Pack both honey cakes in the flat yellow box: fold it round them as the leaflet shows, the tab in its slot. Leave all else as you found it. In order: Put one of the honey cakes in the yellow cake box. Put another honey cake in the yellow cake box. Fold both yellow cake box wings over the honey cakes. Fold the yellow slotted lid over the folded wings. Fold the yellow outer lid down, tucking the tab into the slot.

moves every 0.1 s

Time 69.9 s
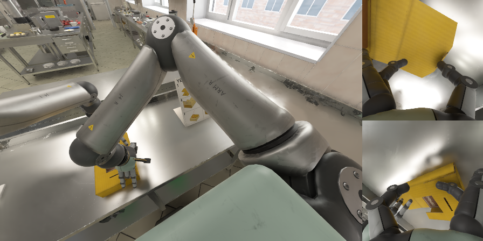C548 R446633310493594534498534406052t500465632i523601630m500534633r477602629e495520321 L406640348501600499425501566060t500539640i523398630m500462642r477398629e399542278

L484488500499493500500t500496499i500505505m500508499r500506505
L477493499499490500500t500496499m500507498
L476502498499489499500t500496499i500505504m500506498
L476510496498490497500t500504498i500496496m500493498r500495495
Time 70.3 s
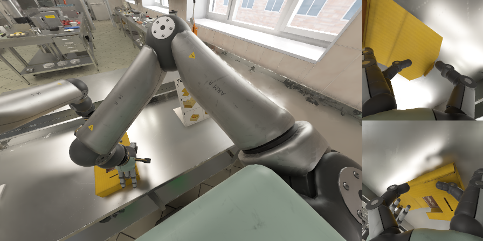C548 R446634310493594534498534406052t500465632i523601630m500534633r477602629e495520321 L397639347503600498416504554047t500535639i523404634m500470640r477403634e398543278

L478515495497490496500t500501494m500495495r500494495
L480516495497491495500t500501494i500494495m500497494
L489510496499495497500t500499495m500500495
L498502498500498499500t500496500i500501501m500508499r500502502
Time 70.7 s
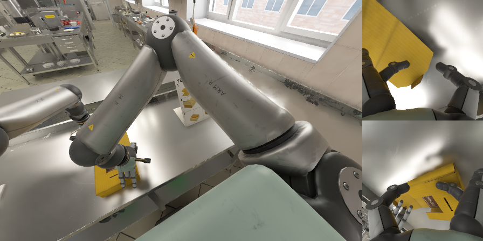C548 R446633310493594534498534406052t500465632i523601630m500534633r477602629e495520321 L390644345509599495411510545051t500536633i523397629m500466634r477397629e399549279

L501499499t500503502i500500501m500500499r500500501
Lt500500499m500499500
Lt500496500i500503502m500507496r500502501
Rm500508503 Lt500500499i500501500m500498499r500500499
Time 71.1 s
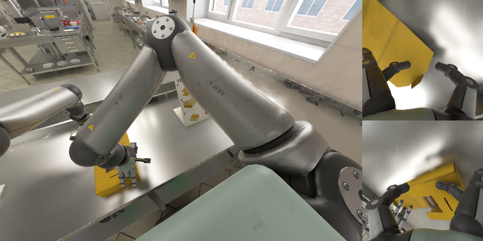C548 R446634310493594534498534406052t500465632i523601630m500534633r477602629e495520321 L390644346509599495411511545045t500534633i523401632m500471633r477400632e400550279

Lt500501499i500498498r500498498
L500500498i500496496
hold
Li500496496
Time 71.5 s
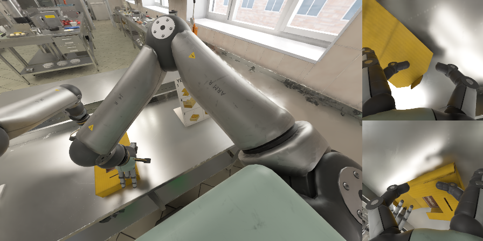C548 R446634310493594535498534406052t500464631i523601630m500534633r477602629e495520321 L389644345509599495411510545051t500535632i523402633m500467633r477400631e399550279

L501500499i500496496r500496497
Rm500508504 Li500496496
Lr500498498
L502503499499500499500
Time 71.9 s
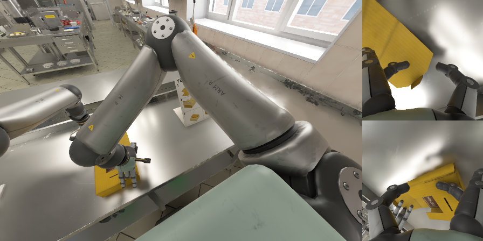C548 R446634310493594535498534406052t500464631i523601630m500534633r477602629e495520321 L389644345510599495411511545052t500536632i523402633m500466633r477397629e399550279

L504510498498500497500
L506512498498501497500i500496496
L506508497499501498500
L506503496500500499500i500494494
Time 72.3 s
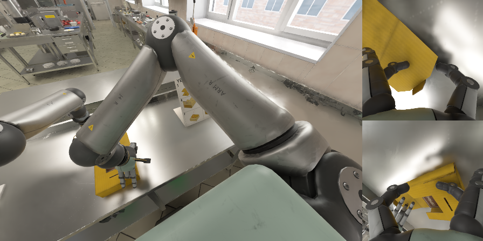C548 R446634310493594534498534406052t500464631i523601630m500534633r477602629e495520321 L391649345513599493412515545052t500536632i523402633m500466633r477397629e403554281

L507501494
L507496492
Rm500509504 L508489491500501500500i500496496
L508484490500502500500
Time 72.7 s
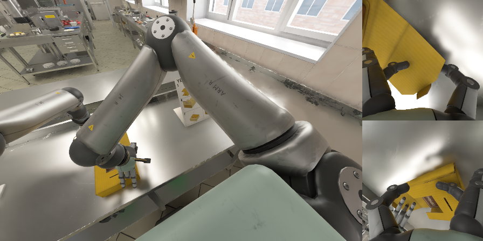C548 R446634310493594534498534406052t500464631i523601630m500534633r477602629e495520321 L395646342513599493413515546052t500536632i523401632m500466633r477397629e397551278

L508482489500502500500
L508481488500503500500
L509479486500504500500e489482489
L509475483500508501500i500496496e490473487
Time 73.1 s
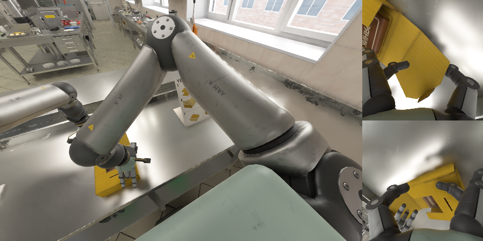C548 R446633310493594534498534406052t500464631i523601630m500534633r477602629e495520321 L398637336512599493415514551052t500536632i523402633m500466633r477397629e391543272

L508473480501515502500
L509473476502520502500t500500501m500499502
L510476472502522502500
L511478470502525502500t500503504i500496496m500497504
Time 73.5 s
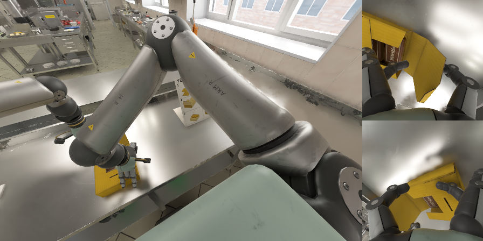C548 R446633310493594534498534406052t500464631i523601630m500534633r477602629e495520321 L401626325506600493435509575054t500537633i523402633m500465635r477397629e385531263

L511483469502527502500t500504504m500497504
L511487468503529502500
L510489467504530502500t500503504m500496505
L509491469504530501500t500498500i500496496m500498502
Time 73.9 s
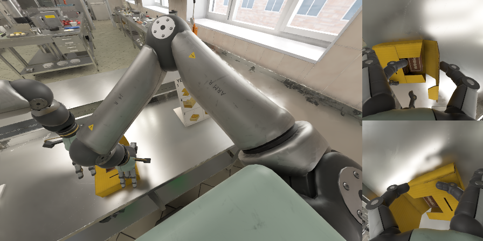C548 R446633310493594535498534406052t500464631i523601630m500534633r477602629e495520321 L405620312500600498474502597065t500543638i523402633m500460640r477397629e378524251

L508494470504531501500t500497502m500496506e489490474
R501504500 L507497472504530500500t500495499m500499502e488493473
R501502500 L506500474505529499500t500497503m500496505e488498473
R502502499 L504503477505528499500t500496501i500496496m500500501
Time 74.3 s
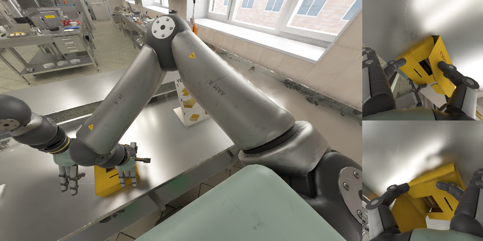C548 R446633311493594535498535406053t500464631i523601630m500534634r477602629e495520321 L408620300501600506520494598066t500540640i523402633m500456645r477397629e373521238

R503502497 L502506481504526498500t500500504m500496503
R504502495 L501508486504522498500t500498503m500500501
R505502493 L502511488503519498500t500503504m500496502
R504502494 L503512490503516499500t500507503i500496496m500495500
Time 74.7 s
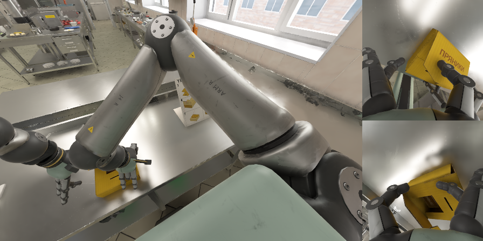C548 R447633309493593535498535406052t500464631i523601630m500534634r477602629e495520321 L408624294506599511550488586070t500541644i523403634m500454647r477397629e368524229

R503502496m500508502 L503513491502513499500t500509503
R502501498 L503512493501509499500t500509502m500497500
R500501501 L503510494t500508501
R500500502 L503507496500502500500t500506500i500496497
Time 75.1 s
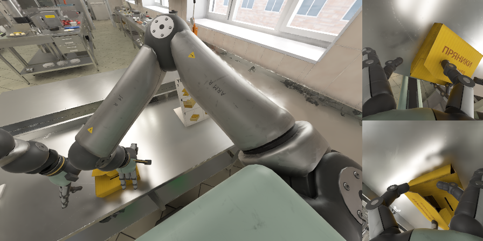C548 R447633309493593535498535406054t500464632i523601630m500536634r477602629e495520321 L409629291508599512559486579083t500551646i523403634m500450646r477397629e366528226

L503505497
Rm500505501
Rm500504501 L501501499i500496496
Rm500503501
L501500500i500496497
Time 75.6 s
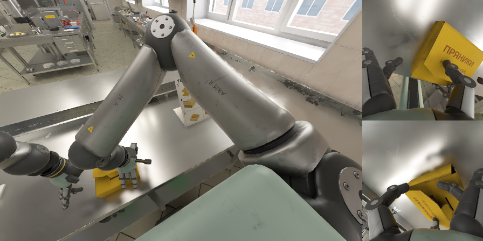C548 R447633309493593535498535406055t500464632i523601630m500537634r477603629e495520321 L409630291509599512560485579086t500554645i523401632m500450647r477397629e366529226

Rm500502500 Lt500500499i500498498
Li500496497
Rm500501500 Lt500499499
L502499501i500499499
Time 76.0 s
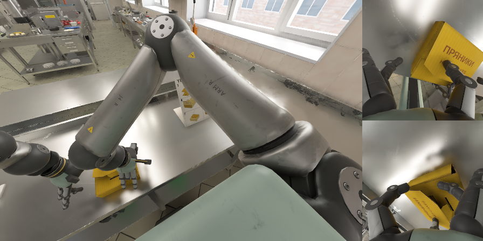C548 R447633309493593535498535406054t500465632i523601630m500536633r477603629e495520321 L409630291509599512560485579086t500554645i523397629m500450647r477397629e366529226

Rm500500501 Lt500498500
Rr500500499 Li500499499
hold
Rm500499500
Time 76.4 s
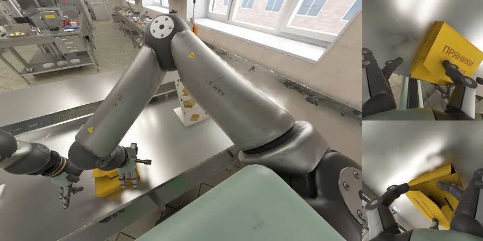C548 R447633309493593535498535406054t500464631i523601630m500536633r477602630e495520321 L409630291509599512560485579085t500553644i523399631m500450647r477397629e366529226

Rr500501499
Rr500500501 L501501499t500498501
L501502499
Rm500499501r500500501 L502503498
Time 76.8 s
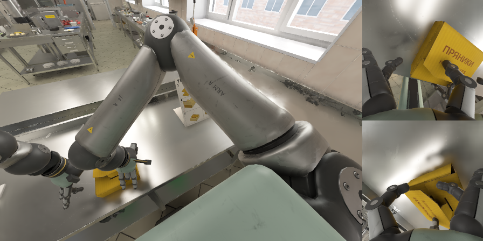C548 R447633309493593535498535406053t500464631i523601630m500535633r477603629e495520321 L409631291509599512560485579085t500552645i523399631m500450647r477397629e366529226

R501500501 L502503498
L502503499t500498500
Rm500499500r500501499 L501503499
L501504498
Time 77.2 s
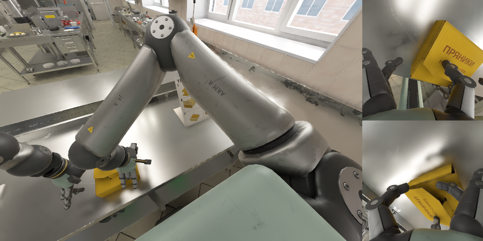C548 R447633309493593535498535406052t500464631i523601630m500534633r477602630e495520321 L410632291509599512559485579084t500552645i523399631m500450647r477397629e366530226

R501500500 L502504498
Rr500499500
hold
hold
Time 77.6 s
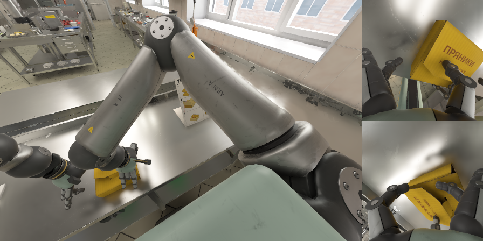C548 R447633309493593535498535406052t500464631i523601630m500533633r477602630e495520321 L410632291509599513559484579085t500552645i523399631m500450647r477397629e365530226

Rr500498501 L501501499t500497500
L501499500
R502501500 L501498500
R502501499r500499500 L501497500
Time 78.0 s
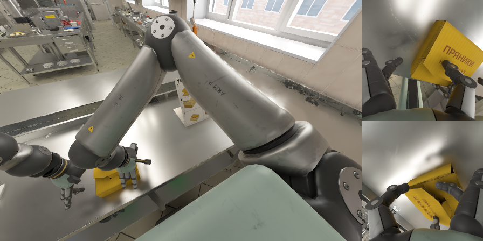C548 R447633309493593535498535406051t500464631i523601630m500533633r477599632e495520321 L410632291509599512559485579084t500552645i523399631m500450647r477397629e366530226

R503501498m500501500r500500499
R504501497r500502498
R504501497m500503501r500505495 Lt500498501
R503501497r500506494
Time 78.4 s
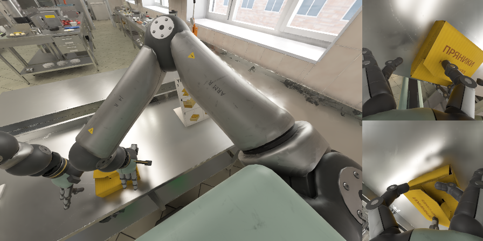C548 R447633308493593535498535406050t500464631i523601630m500531632r477598633e495520321 L410631291509599512560485579084t500551645i523399631m500450647r477397629e366530227

R502500499m500504501r500507493
R500500500r500505496
R500500502m500505502
R500500502 Lt500499500
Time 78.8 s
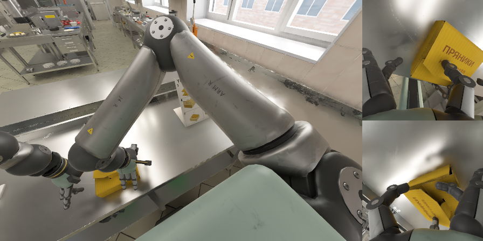C548 R447633309493593535498535406051t500464631i523601630m500533632r477602630e495520321 L410631291509599512560485579083t500551645i523399631m500450647r477397629e366530227

R500500501m500504502r500501499
R500500500
hold
Lt500500499
Rm500502501
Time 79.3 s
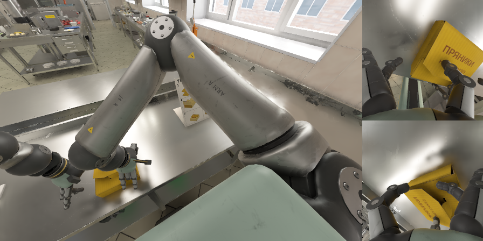C548 R447633309493593535498535406053t500464632i523601630m500535633r477603629e495520321 L409631291509599512560485579083t500551645i523399631m500450647r477397629e366530227

hold
R501501499
R501501498
R502501497
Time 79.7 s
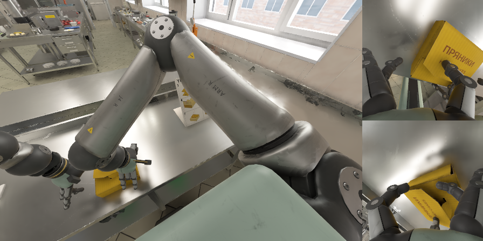C548 R447633309493593536498535407052t500464632i523601630m500534633r477603629e495520321 L409631291509599512560485579084t500551644i523399631m500450647r477397629e366530227

R502501497m500502501 Lt500500501
R503501497
hold
hold
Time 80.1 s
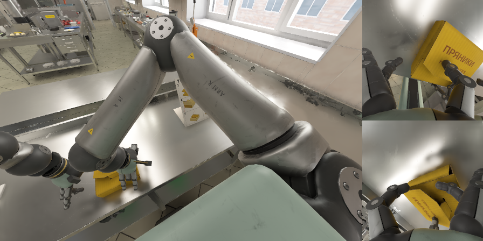C548 R447633308493593536498535407051t500465631i523601630m500533633r477603629e495520321 L410631291509599512560485579084t500551645i523399631m500450647r477397629e366530227

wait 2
R502500498
hold
R502501498m500504502 Lt500501500
R502501498
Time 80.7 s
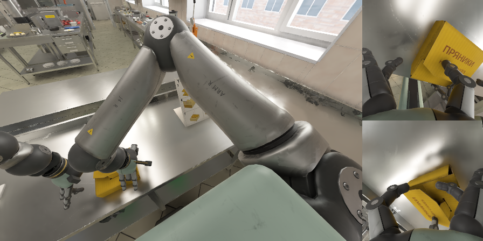C548 R447633308493593536498535407051t500465631i523601630m500533633r477603629e495520320 L410631291509599512560485579084t500551645i523399631m500450647r477397629e366530227

hold
Rm500504501
hold
Lt500500499
Rm500505501
L501501499
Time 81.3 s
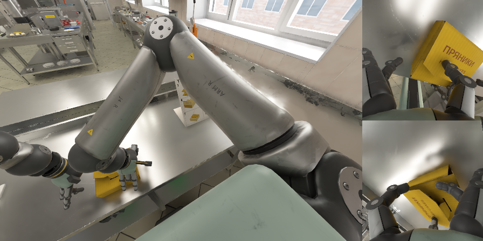C548 R447633308493593536498535407051t500464631i523601630m500533633r477603629e495520320 L410631291509599512560485579084t500552645i523399631m500450647r477397629e366530227

L502502499
L502502499
L502502499
hold
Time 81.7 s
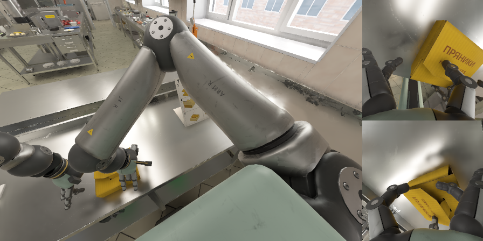C548 R447633308493593536498535407052t500464631i523601630m500534633r477603629e495520320 L410632291509599512560485579084t500552644i523399631m500450647r477397629e366530227

Lt500500501
L501500499
hold
hold
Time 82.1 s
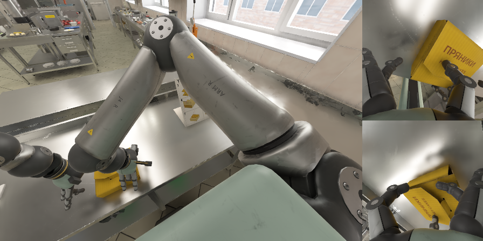C548 R447633308493593536498535407052t500464631i523601630m500534633r477603629e495520320 L410632290509599512560485579085t500552645i523399631m500450647r477397629e366530227

hold
R501500500
R501499501
R501499502
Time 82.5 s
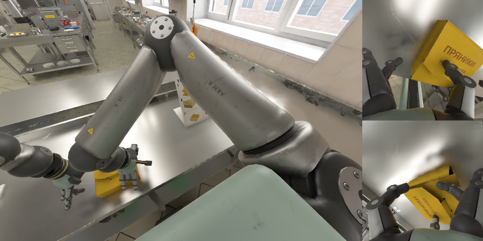C548 R447633308493593536498535407054t500464631i523601630m500535633r477603629e495520321 L410632290509599512560485579085t500552645i523399631m500450647r477397629e366530227

R500500503
R500500504 L502500499t500499500
R500500504m500501501
R500501504m500500501
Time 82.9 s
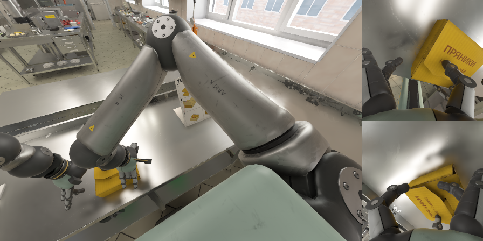C548 R447633310493593535498535406055t500464632i523601630m500537633r477603629e496520321 L410633290509599512560485579084t500552645i523399631m500450647r477397629e366530227

R500501503m500499501e499499498 L501500500
Le502496503
Rm500498501 L501500500
hold
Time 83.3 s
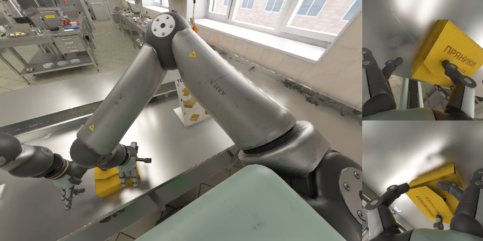C548 R447633311493593535498535406054t500464632i523601630m500536633r477603629e496519321 L410633291509599512560485579084t500552645i523399631m500450647r477397629e366529227

Rm500498501
hold
L502500499
Rm500499500 L502502499
L502503499t500499499
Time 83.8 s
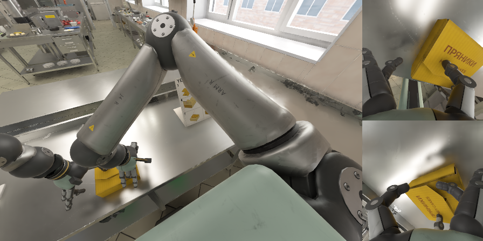C548 R447633311493593535498535406052t500464631i523601630m500534633r477603629e496520321 L410634290509599512560485579084t500552645i523399631m500450647r477397629e366530227

L501503499
L501503499
L501503499t500499500e499508502
L502503499e497510500
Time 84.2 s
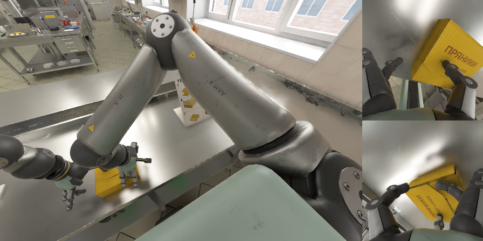C548 R447633311493593536498535407051t500464631i523601630m500533633r477603629e495520321 L410635290509599512559485579084t500551644i523399631m500450647r477397629e365531227

L502504499e498510502
Lt500499501e499507503
hold
Rm500501500
hold
